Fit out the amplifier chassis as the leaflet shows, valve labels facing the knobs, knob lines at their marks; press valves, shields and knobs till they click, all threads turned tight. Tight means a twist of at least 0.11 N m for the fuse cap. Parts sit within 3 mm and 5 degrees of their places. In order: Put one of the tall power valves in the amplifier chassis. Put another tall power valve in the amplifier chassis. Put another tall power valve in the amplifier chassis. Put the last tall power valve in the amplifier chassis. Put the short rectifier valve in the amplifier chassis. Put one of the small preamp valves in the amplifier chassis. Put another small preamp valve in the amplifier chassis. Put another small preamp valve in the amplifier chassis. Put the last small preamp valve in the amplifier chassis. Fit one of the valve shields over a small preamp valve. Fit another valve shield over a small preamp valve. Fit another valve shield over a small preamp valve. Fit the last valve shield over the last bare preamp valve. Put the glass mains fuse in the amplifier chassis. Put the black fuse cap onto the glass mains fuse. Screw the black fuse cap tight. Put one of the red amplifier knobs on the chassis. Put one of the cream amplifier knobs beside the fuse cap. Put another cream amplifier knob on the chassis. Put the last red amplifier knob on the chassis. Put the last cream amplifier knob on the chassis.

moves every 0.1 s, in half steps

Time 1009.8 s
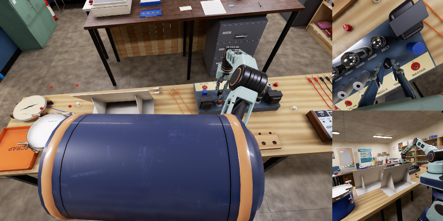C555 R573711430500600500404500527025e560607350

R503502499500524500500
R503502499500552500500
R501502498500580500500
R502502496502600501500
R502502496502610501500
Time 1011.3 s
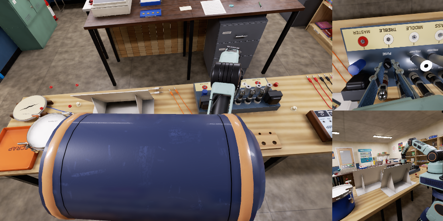C555 R573711429500600499599500512025e543605355

R495502502503612499500
R495502502502612501500
R496502503502612501500
R496502505500610500500
R496502505502612501500
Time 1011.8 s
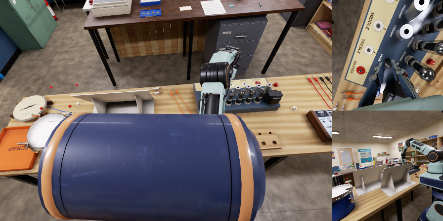C555 R573711429500600499560499420025e535607358

R498502504503610499500
R498502504503610499500
R498502504503610499500
R498502504503612499500
R498502504503610499500
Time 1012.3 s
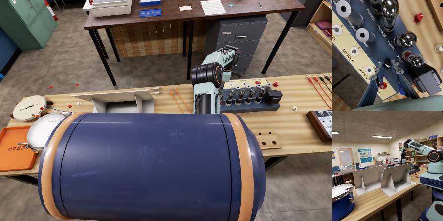C555 R573711430500600499461499408025e529610360

R499502502504614500500e473514509
R499502502504614500500
R500502500503612499500
R500502500503610499500
R500502500503606499500
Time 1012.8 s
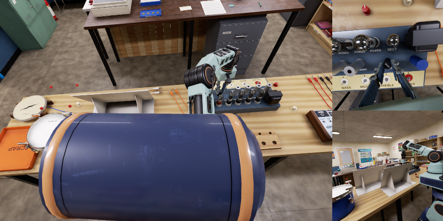C555 R573712430500600500401500488025e524615362

R498502499501588498500
R498502499500562500500
R498502499500536500500
hold
hold
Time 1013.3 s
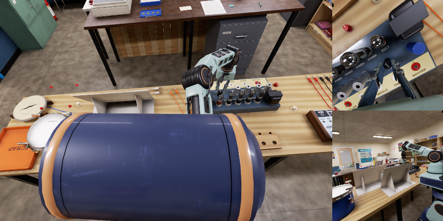C555 R573712430500600500404500528025e521617363

R500500500500500500500
hold
hold
hold
R500500500500500500511
hold
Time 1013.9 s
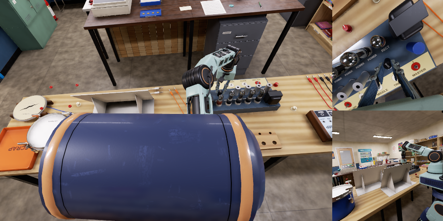C555 R573712430499600500404499528027e522617363

hold
R500500500
R500500500501498498500
R500500500499480497500
R498500499498456499500
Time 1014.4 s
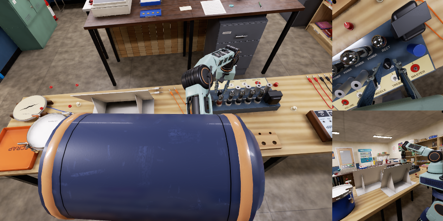C555 R573712430500600499402500518036e521616363

R500502500500428500500
R500502500500404500500
R498500499498392499500
R499498502498388499500
R499498502498390499500
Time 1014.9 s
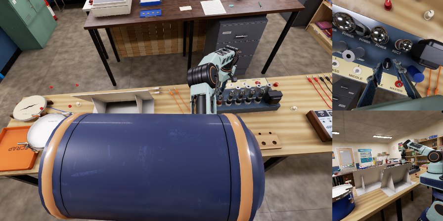C555 R573712430500600500427500432036e526612361

R500500500498388499500
R498500499500388500500
R499500497497388501500e517490493
R500498500498390499500
R498500499498390499500
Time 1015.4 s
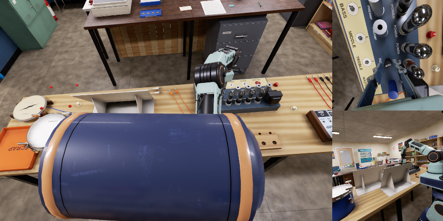C555 R572712430501600500523500403036e531609359

R499500497497390501500
R501500498497390501500
R500500500500388500500
R501500498500388500500
R502500496498390499500
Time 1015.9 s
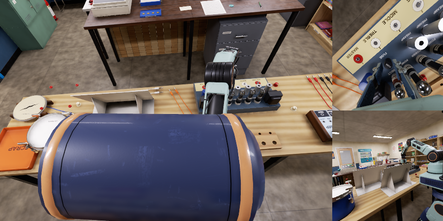C555 R572712429500600500596500471036e538606356

R503500499498388499500
R500500500498390499500
R501500498498390499500
R503500499498390499500
R503500499498388499500
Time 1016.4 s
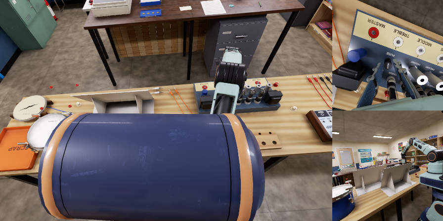C555 R573712429501600500573500568036e546605354

R502500501498390499500
R502500501497388501500
R502500501497390501500
R502502501500388500500
R500500500500390500500
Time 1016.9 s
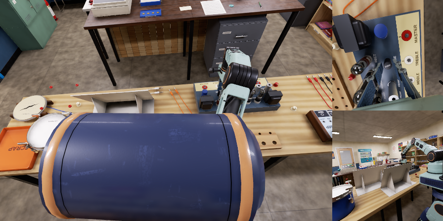C555 R573712429500600500477500597036e554606352

R502500501498390499500
R501500503498390499500
R499500502500390500500
R499500502500408500500
R500500500500432500480
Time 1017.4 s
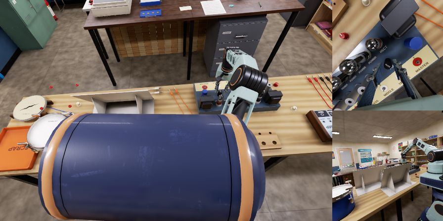C555 R573711430500600500408500538036e561608350

R499500502500462500500
R500500500500486500500
hold
hold
hold
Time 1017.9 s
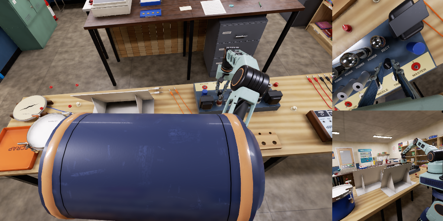C555 R573711430500600500404500527025e562608349

hold
hold
R503500499500522500500
R503500499500550500500
R501500498500578500500
R501500498500600500500e469492509
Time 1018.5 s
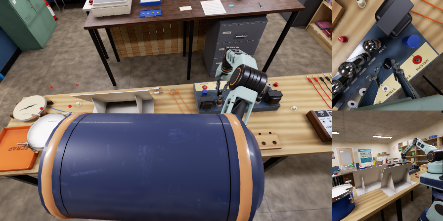C555 R573711430500600500418500557024e560607350

R501500498502612501500
R499500497502612501500
R499500497502614501500
R499500497502612501500
R499500497502612501500
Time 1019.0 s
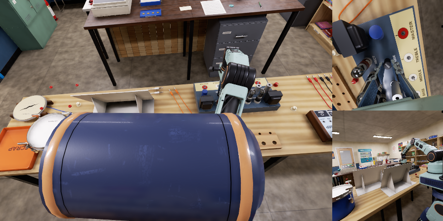C555 R573712429500600499510501600024e552606352

R497500496502610501500
R496500498502610501500
R496500498503612499500
R496500500503612499500
R496500500503612499500
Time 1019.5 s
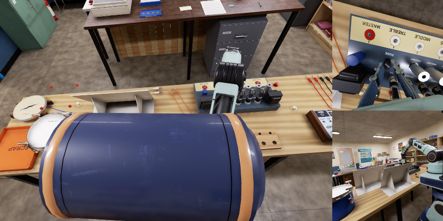C555 R573712429500600499591500541024e545605354

R496500500502610501500
R495500502502612501500
R495500502503612499500
R495500502503612499500
R496500503502610501500
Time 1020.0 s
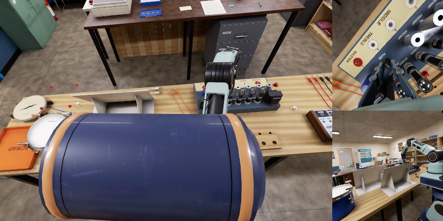C555 R573712429500600500582500442024e538606357

R496500503502612501500e467512513
R496500503502610501500
R496500503502610501500
R498500504502610501500
R498500504503612499500
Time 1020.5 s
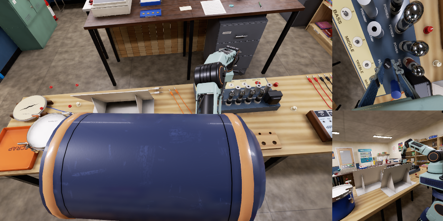C555 R573712429500600499491499400024e531610360

R498502504503612499500
R499502502503612499500
R499502502503612499500
R499502502503610499500
R500502500503612499500
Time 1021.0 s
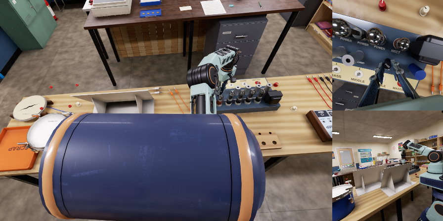C555 R573712430500600499409499458024e525614362

R500502500503608499500
R498502499503590499500
R498502499501564498500
R498502499501534498500
hold
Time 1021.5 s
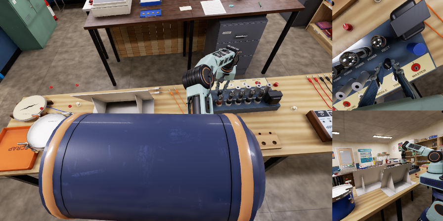C555 R573712430500600500404500527024e522616363

hold
R498502499498500499511
hold
hold
hold
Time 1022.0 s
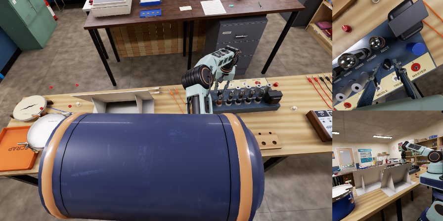C555 R573712430500600499404500528036e522616363

R503500499500494500500e496502500
R500500500500476500500
R500500500500452500500
R502498501500422500500
R499498502498400499500
